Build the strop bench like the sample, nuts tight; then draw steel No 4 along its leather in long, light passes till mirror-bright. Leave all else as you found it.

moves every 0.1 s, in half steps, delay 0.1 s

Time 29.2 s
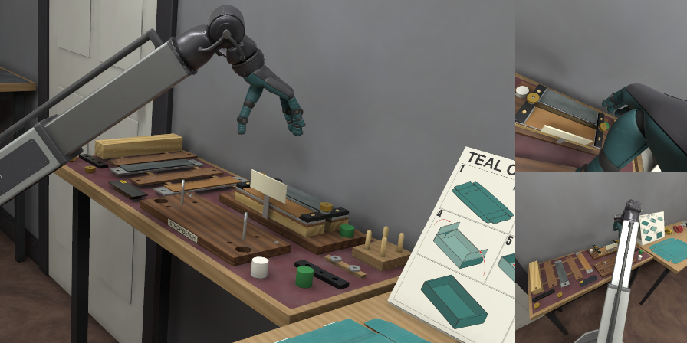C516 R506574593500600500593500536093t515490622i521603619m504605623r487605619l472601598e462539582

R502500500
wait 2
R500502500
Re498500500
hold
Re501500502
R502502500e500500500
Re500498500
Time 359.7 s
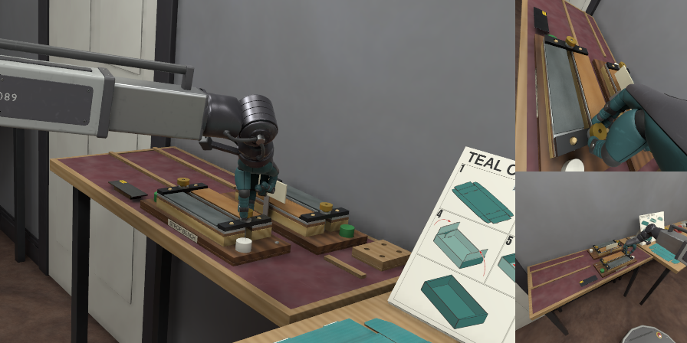C516 R497609564499600499532501595018t515530622i524561623m507565622r492529564l483531556e466555529

R502502499499610498500
R502502499498606500500t502516495m499490497
R502502499498602500500
R502502499498606500500
R502502499498610500500
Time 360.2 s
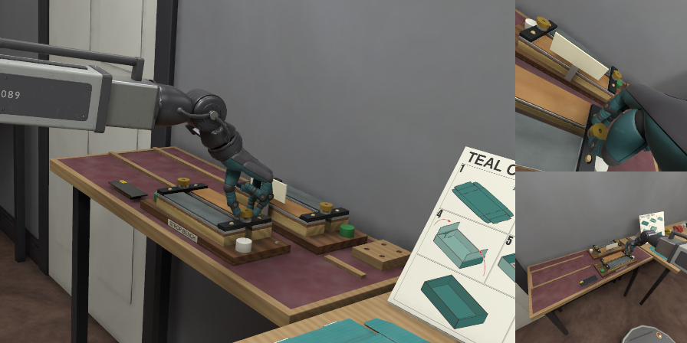C516 R498609564499600501597501524018t515531622i524561623m507565623r492529564l483531556e450555543

R503502497496612499500
R501502496496612501500
R501502496496612501500
R501502496498614501500
R500502498497614503500
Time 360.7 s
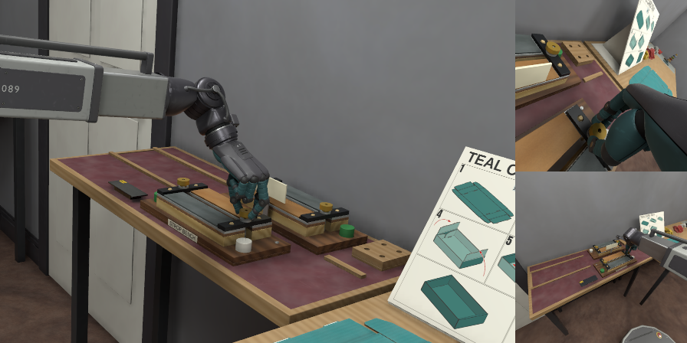C516 R498609564500600501571501429018t516530622i524561623m507565623r492529564l483531557e458556567

R500502498497612503500t500514495i498492498m499492497
R500502498497606503500t500506498i499497499m500497499r500500499
R499502498499594504500t500499500i500501500m500501500r500500501l501500500
R498502500499526504500r499500500l499500500
R500500500499446504500i500501500m500501500r500500499l499500500
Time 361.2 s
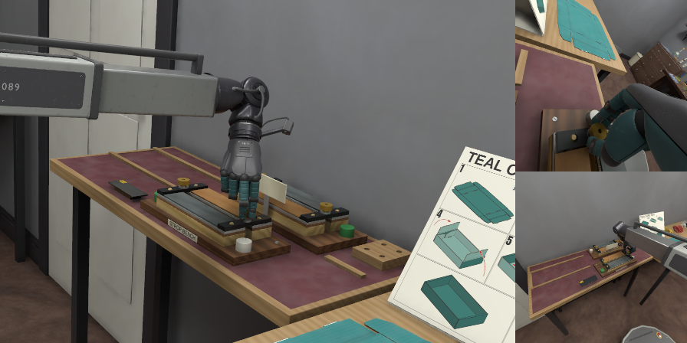C516 R498609563501600501488501401020t516529622i524562623m507566623r492529564l483531556e476556576

R498500500500400502500t500499500i500501500m500501500r500500499l500500501
R498498500498388501500t500498500i500502501m500502500l501500500
R500498500498386500500t500494500i500506500m500505500r500500503l501500503
R500500500500386500500t499495500i499508500r500499505l500500504
R500500500500388500500t499498500i499505500m500502500r499501509l500500509
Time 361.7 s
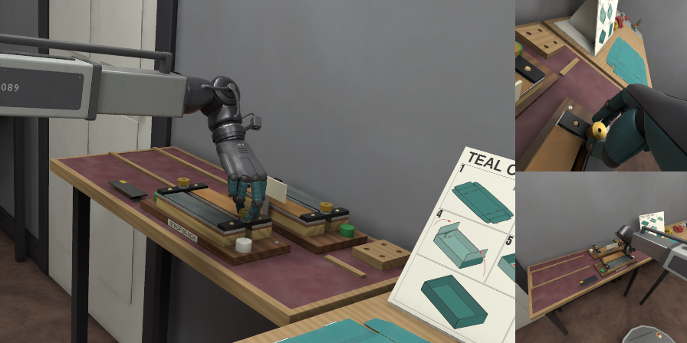C516 R498609564499600500572501430029t516525622i525568624m507570623r492529566l482531558e455556563

R500498498500388500500l500501510
R499498498500388498500r499501505l500501507
R499498496500390498500t500501500r500501503l500502504
R501500496500394498500i500499500r500501503l500501502
R503500497502396499500l500501502
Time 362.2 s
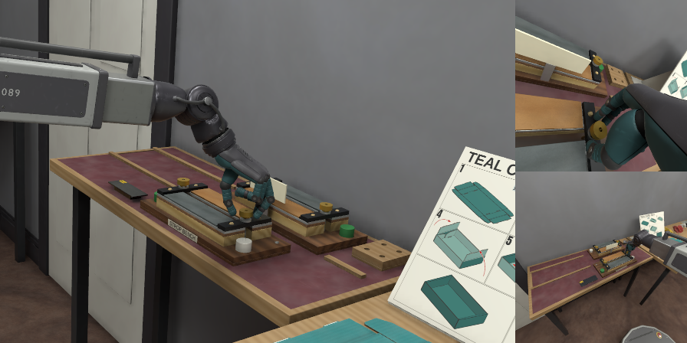C516 R497609564499600499594501533032t515524622i524571623m507571623r492530576l482532568e451555540

R503500497502394500500r500501502
R502500499500390500500l500500502
R504500499502386500500
R504498499502386500500
R504498499502386500500
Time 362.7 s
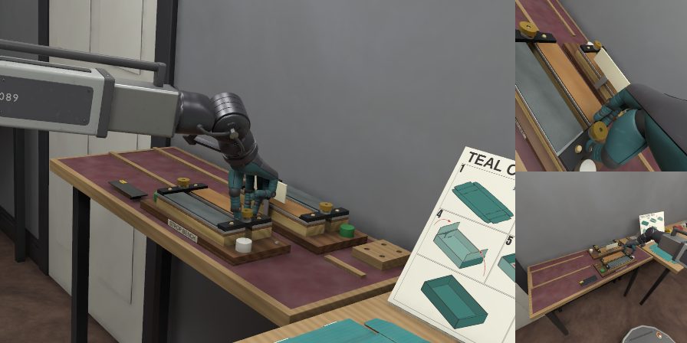C516 R497609563500600499533501594031t515524622i524570623m507571623r492531578l482532570e471556528

R502498499501386502500
R503500497501386502500
R502500499500386502500
R502500499500386502500
R502498499499386504500
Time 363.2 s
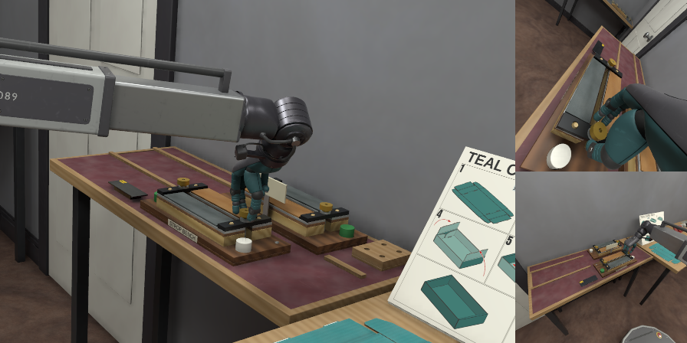C516 R497609563502600500436501576031t515524622i524570623m507571623r492532578l482532570e496556538

R504498501499410504500t500504500i500493500m500497500
R504498501500454502500t500505500i500492499m500495500
R500498498500510502500t500505500
R500498498500566502500t500505500i500499500m500495500
R500500500500600500500t500502499m499500500
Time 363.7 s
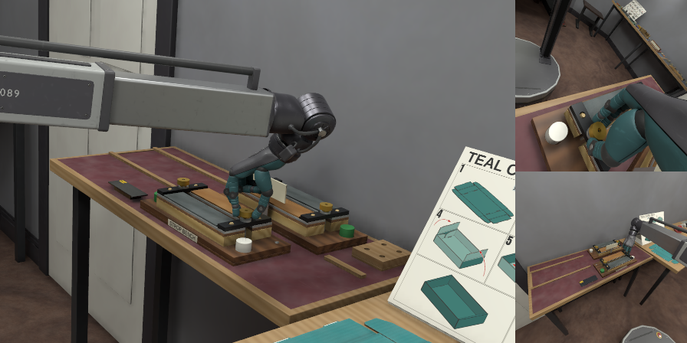C516 R498609563500600500412500547022t515528622i524564623m507566623r492532578l482532570e499556542

R500500500500610500500t501508497i499496499m500497499r500499498l501500499
R500498500502612500500t502514495i499492498m499493497r500499496l501499496
R500498500502612500500t502518494i499491498m500491497l502499496
R500498500500612498500r500499496l502499496
R500498500500612498500t503517494i498491498m500492497r500499496l502500496
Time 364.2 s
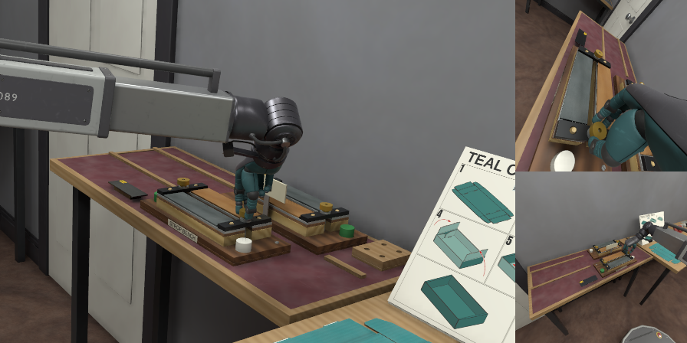C516 R498609563499600499494501600018t514530621i524563623m506564622r492531575l483531566e477556528

R500498500500612498500r500499496l501499496
R502500500500614498500r500499496l501499496
R502498500500610498500i498490498r500499496l500499496
R500498500500604498500
R502500500499602498500r500499496l500500498
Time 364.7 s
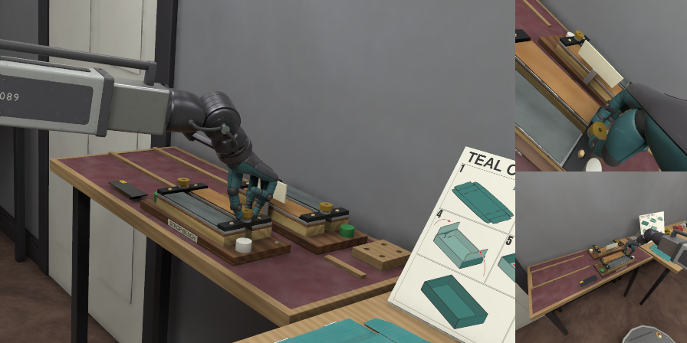C516 R498609563499600500582501557018t515531621i524563623m506565622r492529570l484530560e454556536

R502500500498604500500r500499496l500501498
R502498500498608500500
R502498499498612500500r500500497
R502498499496612499500
R502498499496612499500
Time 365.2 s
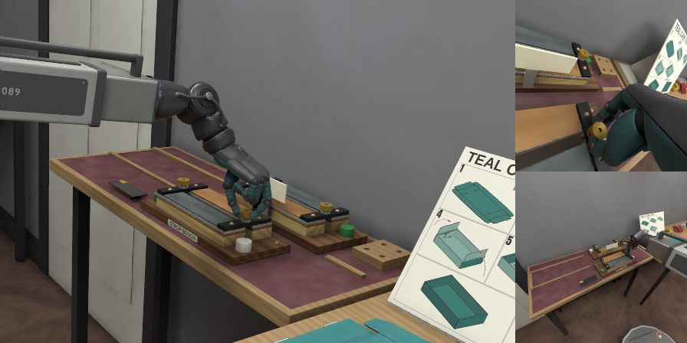C516 R498609564499600501593501463018t515531621i524563623m506564622r492528566l483531557e452556558

R502500499498612500500r500501497
R502500499498612501500
R502498499497614503500
R502498499499614504500
R500498498500600502500t502511497i499494499m500495498r500500499
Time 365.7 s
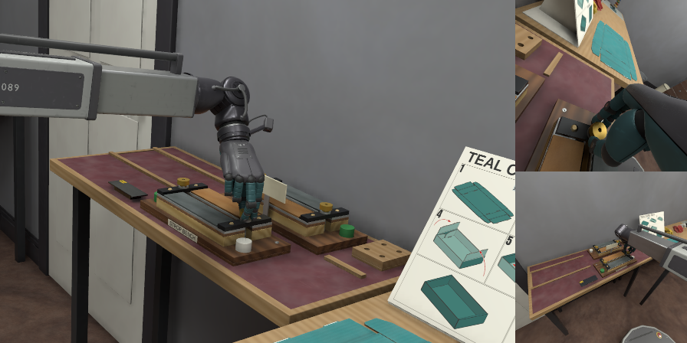C516 R498609563500600501515501401018t515530621i524562623m506564622r492529564l483531557e473556576

R500498498498558501500t501503500i500499500m500499500r499500500
Rt500499500i500501500m500501500r500500501
Rr500500499
Rt500500499i500501500m500501499r500500499
Rt500500499i500501500m500501500r500500499
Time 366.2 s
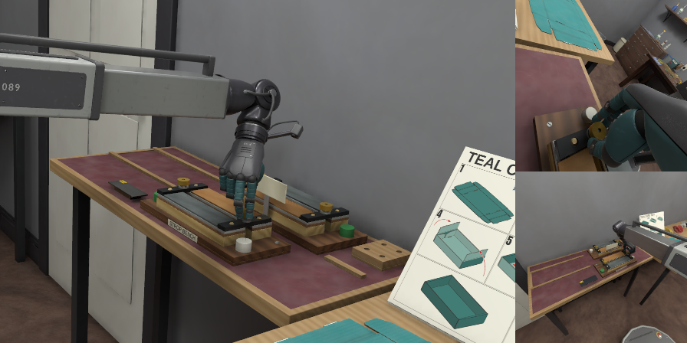C516 R498609563500600500479500402023t514528622i525565623m506566622r492529565l483531557e480556577

Rt501497500i499504500m500504500
Rt501495500i499508499m500505500r500500503l500500505
R502500499502480500500i499506499m500504500r499501507
R502500500502438500500t500499500m500501500r499501505l499501509
R500500500500402500500i500500501r499500503l500501506
R498500500500388500500i500499501r500501503
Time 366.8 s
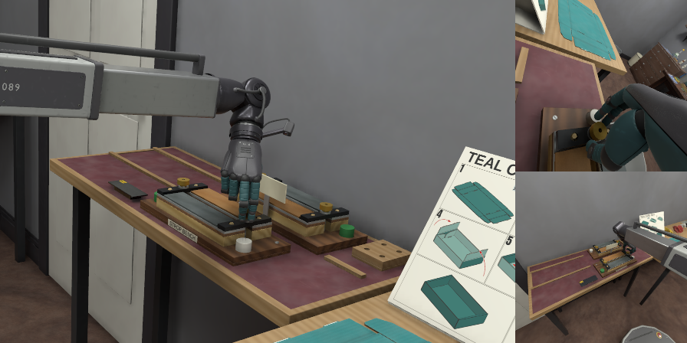C516 R498609564499600500519501402032t515524622i523572623m506570622r492530572l482531564e470556575

R500500498500388500500r500501503l500501502
R500498500500388498500r500501503l500501502
R500498500500388498500r500501503l500501502
R499500498502388499500r500501503l500501502
R500500498502388499500l500500504
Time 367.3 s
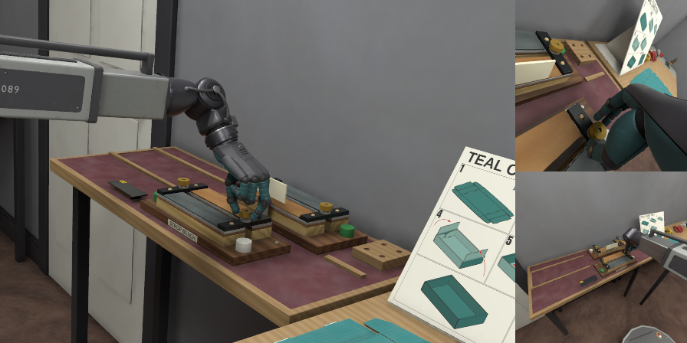C516 R498609564498600499597502477031t515525622i523571623m506570622r492531577l482533568e451556556

R500498498502390499500
R500498498502394499500
R500498498502396499500
R503498497504396499500
R505498497504394501500
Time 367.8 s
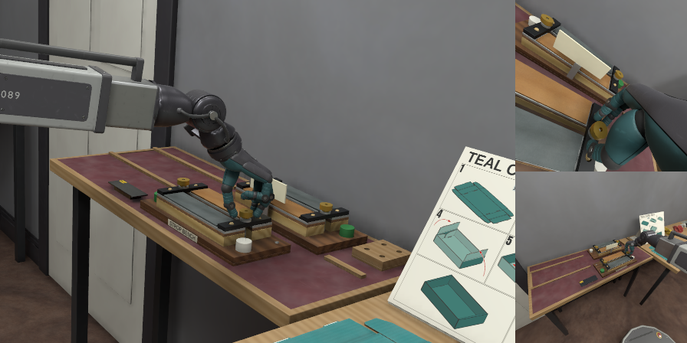C516 R497609563499600498573502568031t515525622i523571623m506570622r492532578l482532570e455555534

R502500499502390500500
R502500499504388501500
R502498499504386501500
R504498499502386500500
R504498499501388502500
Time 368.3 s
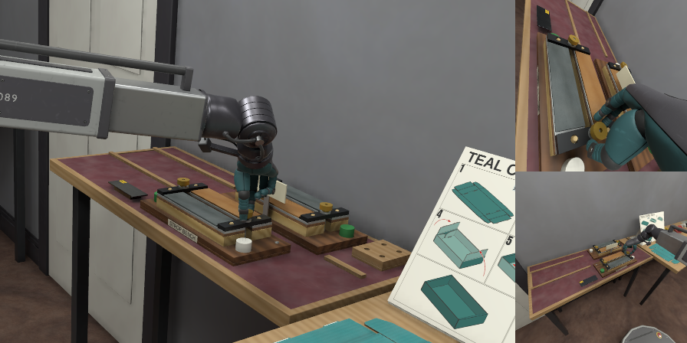C516 R497609563502600499479501598031t515525622i523571623m506570622r492532578l482532570e480556529

R502498499501388504500
R502500499499388504500
R504500501500386502500
R504498501500398502500t500501501i500495500m500499501
R502498500499438504500t500504500i500492499m500496500
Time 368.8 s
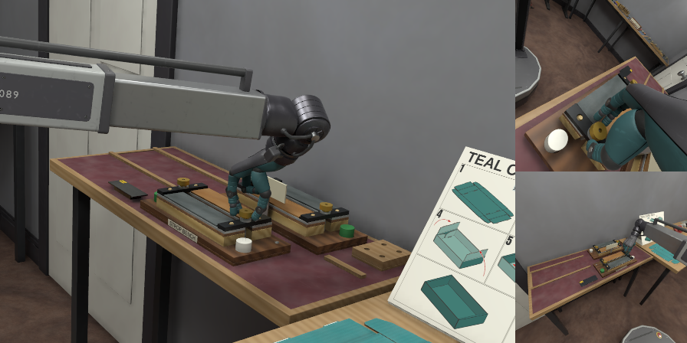C516 R498609563501600500410501544030t515525622i524570623m506570623r492532578l482532570e501556545

R500498500499488504500m500496500
R500500498500546502500t500505500m500495500
R500500498500590500500t500499500i500501500m500496500
R500500500500608500500t500501500i500501500m500501500
R500500500500614500500t501507498i499497500m500498499r500499498l501500499
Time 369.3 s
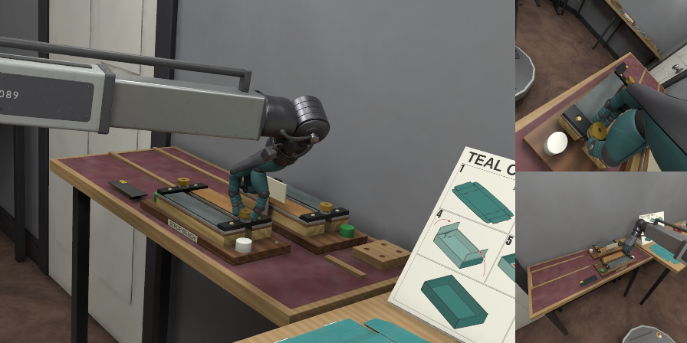C516 R498609563500600499438501579023t515527622i524565623m506566623r492532578l482532570e494556536

R500500498502614500500t502515495i499493498m500494497r500499496l502499496
R500498498502612499500t502518494i499491498m500492497
R500498500500612498500r500499496l502499496
R500498502500612498500i499490498m500492498r500499496l502499496
R500498500500614498500t504516495r500499496l501499496
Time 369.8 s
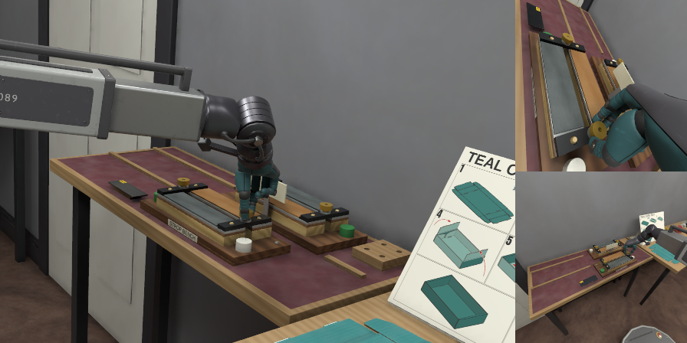C516 R498609563499600499536501593019t513530621i524564623m506564622r492530573l483531565e468556528

R500498500500612498500m499492497r500499496l501499496
R500498500500608498500r500499496l501500497
R501500502500604498500r500499496l501500497
R501500502499606498500i498489497r500499496
R501498502499608498500t504516494r500499496l500500498
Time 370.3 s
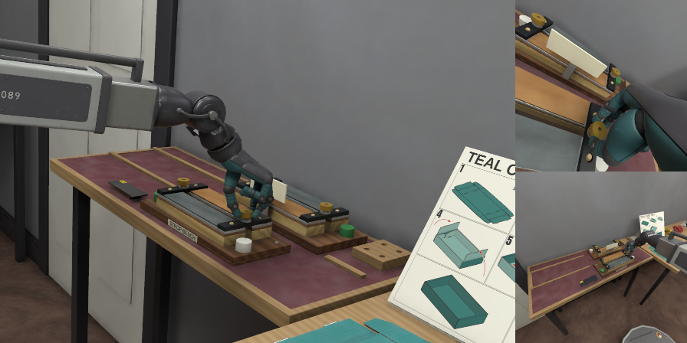C516 R498609563499600500598501520018t514531621i524564623m506564622r492529568l484530559e450556542

R502500500498608500500
R504500501498610500500
R504498501498614500500r499500497l500501499
R504498499498614500500
R504498499498612500500
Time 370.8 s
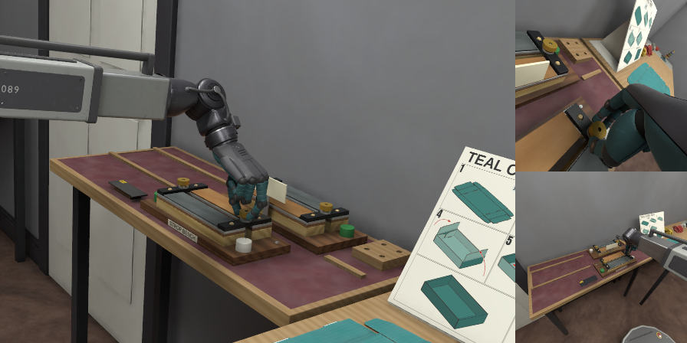C516 R498609563500600501568501427018t514530621i524564623m506563622r492528565l483531557e457556566

R502498499498612501500
R502498499498614501500
R502498499500610502500t504514495i498491498m500494498r500501499
R502498499500576502500t501506498i499496499m500498499r500500499
Rt499500500i500501500m500501500r500499500
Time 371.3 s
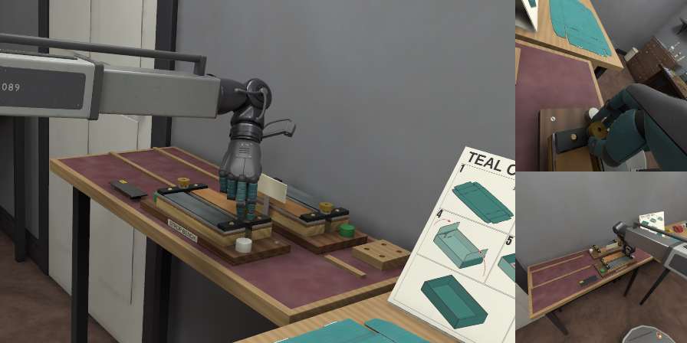C516 R498609563501600501482501402019t514530622i524564623m506563622r492528564l483531556e479556577

R502498499500470502500t500499500r500499500
R502500499500420502500m500501500
R500500500500394500500t501499500i500501500
R500500500500388500500t500498500i500502500m500502500
R500498500500388498500t500496500i500504500m500503500
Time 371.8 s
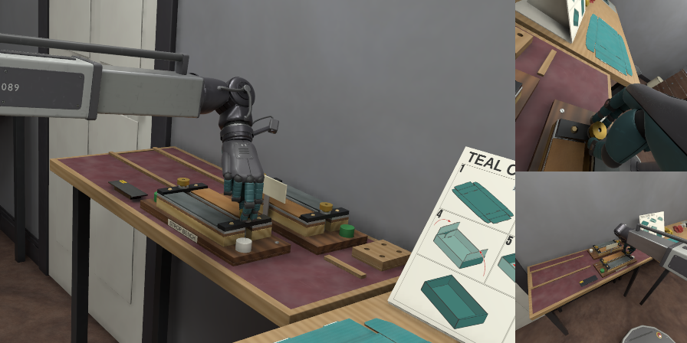C516 R498609563499600500547501411024t515527622i525566623m506566622r492528565l483531557e463556571

R500498500500388498500
R500500500500388498500i500503500r500501504l500500502
R500500498502386499500m500502500r500501506l500500508
R500498498502388499500i499501500m501502500r499503510l500500506
R500498498502392499500r499502506l500501509
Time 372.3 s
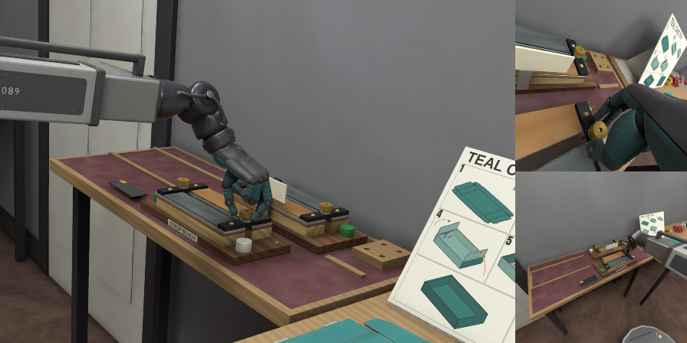C516 R498609564498600499600502495031t514524622i524570623m506570622r492529571l483531562e450556548

R500498498502396499500r499502505
R503498497502398499500r500501503l500502506
R503500497502396499500t501500500r500501503l500501502
R502500499504392501500l500501502
R502498499504388501500l500500502
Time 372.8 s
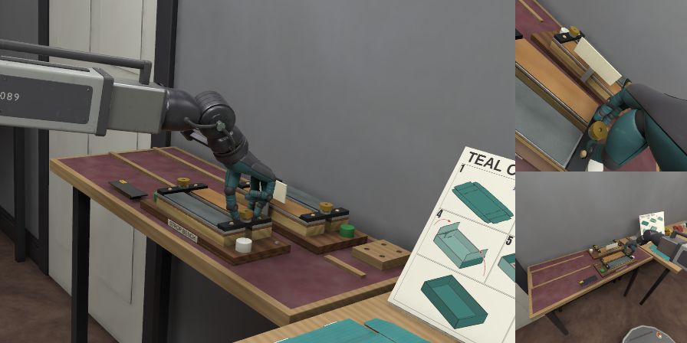C516 R497609563500600498560502580031t515524622i524570623m507571623r491531578l482532569e461556531

R504498499502388500500
R504498499501388502500
R504498499501386502500
R504500499501388502500
R502500499501386502500
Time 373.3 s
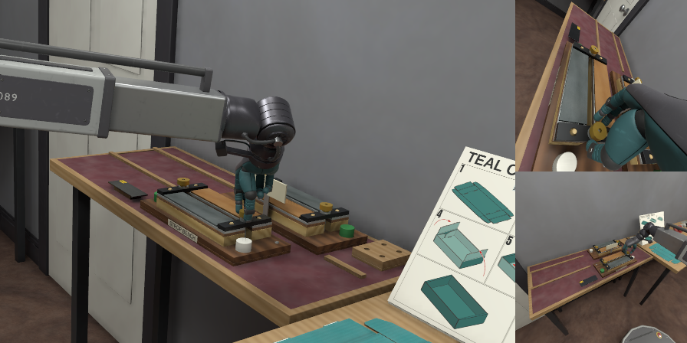C516 R497609563502600499461501592031t515524622i524570623m507571623r491532579l482532570e487556532

R502500499499388504500
R502500499499388504500
R502498500499412504500t500503500i500497500m500497500
R502498500500456502500t500505500i500496500m500496500
Ri500496500m500496500
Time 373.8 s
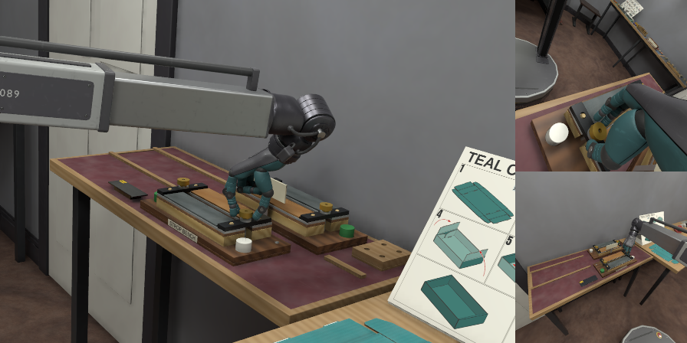C516 R498609563501600500406500535026t515527622i524568623m507568623r491532579l482532570e502556547

R502500499500498502500t500504500i500495500m500496500
Rt500499500i500496500m500496500
Rt500501500i500499500m500501500
Rt500507498i500498499m500498499r500499498
Rt501514496i499494499m499494498r500499496l501499497
R500500500500508500500t501512496m499495498l501499496
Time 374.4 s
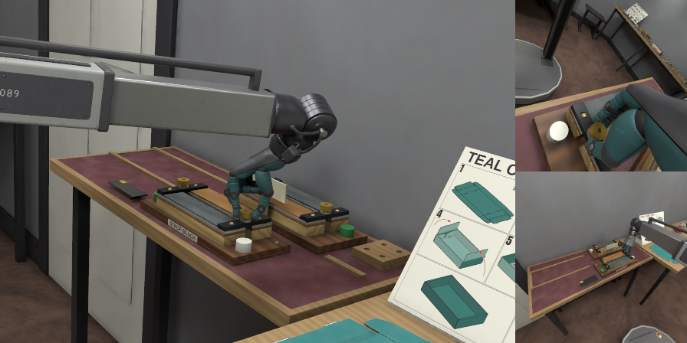C516 R498609563500600500406500535021t515529622i524564623m507565622r491531578l482532570e502557548

R500500500500546500500r500499496l502499496
R500500500500588500500t501512496i499494498m500494498r500499496l502500496
R500500500500608500500r500499496l501500496
R500500500500610500500t501513496i499493498m500493498r500499496l501499496
R500498500500612498500t501515495i499492498r500499496l500499496
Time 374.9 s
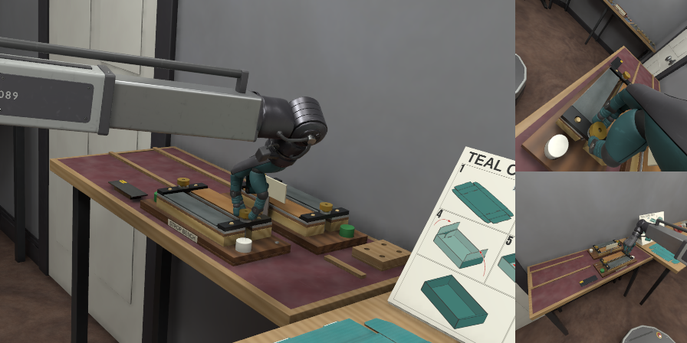C516 R498609563500600499446501584019t515530621i524563622m506564622r491530573l484531563e490556533

R500498500500612498500t502517494i499491498m500492497r500499496
R500500500500612498500r500499496l500500498
R502500500500610498500i498492498r500499496l500501498
R502500500500612498500r500500496
R500500500499612498500
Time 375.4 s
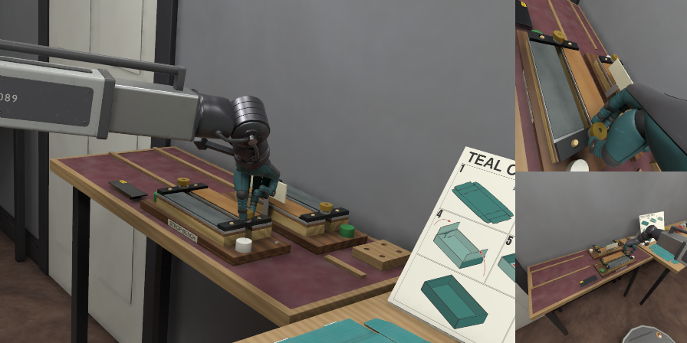C516 R498609563498600499545501589018t515530621i524562623m506564622r492528568l483530558e464556530

R500500500499606498500r500500497l500501499
R502500500499602498500
R502500499499602498500
R502500499499606498500t503516495m499491497r500501497
R502500499496608499500
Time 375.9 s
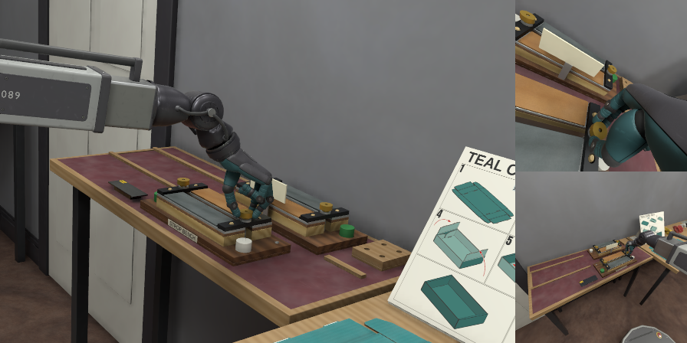C516 R498609564499600501599501512018t515531621i524563623m506565622r492528565l483531556e449556546

R502500499496610501500
R502500499496612501500
R502500499498614501500
R502500499498614501500
R503500497498612501500
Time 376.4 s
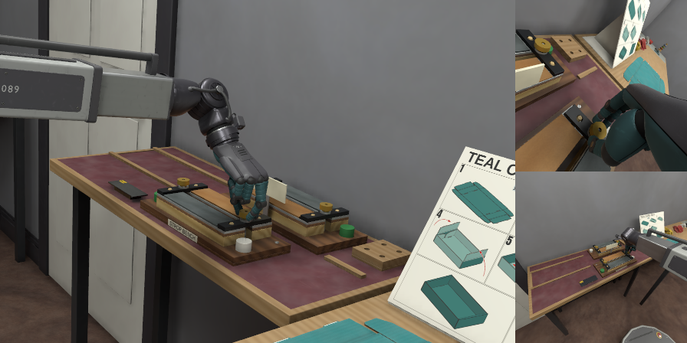C516 R498609564500600501561501421018t516531622i524563623m506564622r492529564l483532556e461556569

R501500496498612501500
R500500498498610501500t501514495m500492497r500500499
R500500498500578502500t500507498i499496499m500497499
R500500498500532502500t499500500i500501500m500501500r499500500
R500500498500474502500r499500500
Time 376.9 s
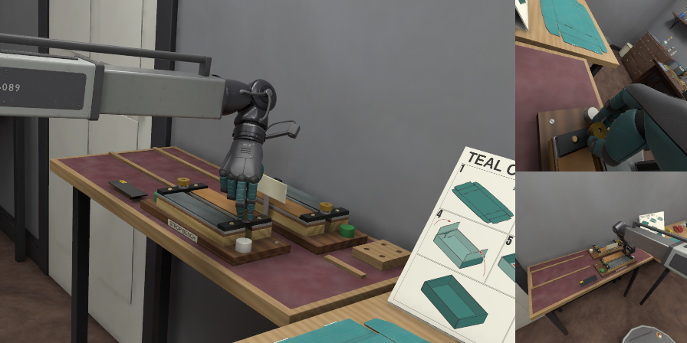C516 R498609563500600500480500402019t516530622i524563623m506565622r492529564l483532556e480557577

R500500498500424502500t500499500i500501500m500501500r500500499
R500500500500396500500i500501500m500501500r501500500
R500498500500386498500t500499499i500502500m500502500
R500498500500384498500t500497500i500504500m500504500
R500498500500386498500t500497500r499500500
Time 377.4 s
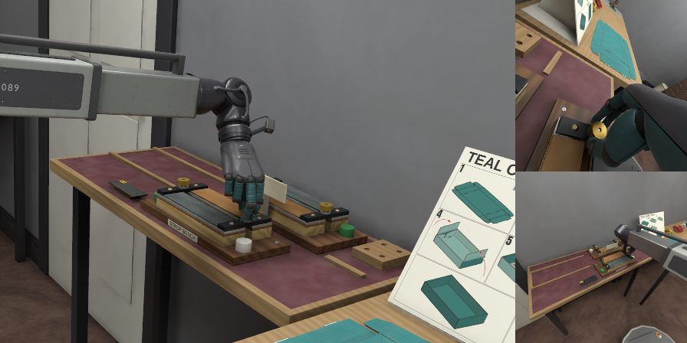C516 R498609564499600500554501416024t516528622i524566623m506567623r493529564l483532556e459556568

R500498498500386498500r499500503l500500502
R500498498500386498500l500500508
R500498498502388499500t499499500r500501509l500500510
R502498499502390499500i500501500l500501510
R502498499503392497500r500501504
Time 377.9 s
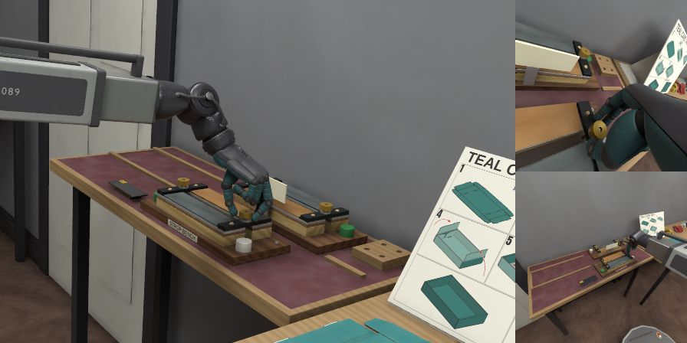C516 R497610564498600499599502512030t515525622i524570623m506570623r492530573l483531565e450556545

R503498497503394497500r499501503l499501503
R503498497502396499500r499501503l500501502
R503498497502392499500l500501502
R503498497502388499500
R505498497502386499500
